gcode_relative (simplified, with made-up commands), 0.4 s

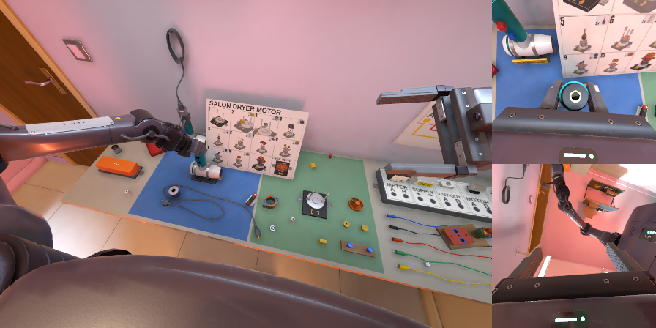R 381 -164 553, -5 98 -19, -93 -11 -34, 110. L 566 306 188, 54 -9 -84, -16 -99 0, 42. Base. Camera 127 15 757, 57 12 -81, 21 -98 0

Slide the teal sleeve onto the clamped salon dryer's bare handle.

T1 G91 G1 X-0.3 Y-0.2 Z0.1
T2 G91 G1 X-0.1 Y-0.9 Z-8.5 A0.0 B0.0 C0.0 S31.7
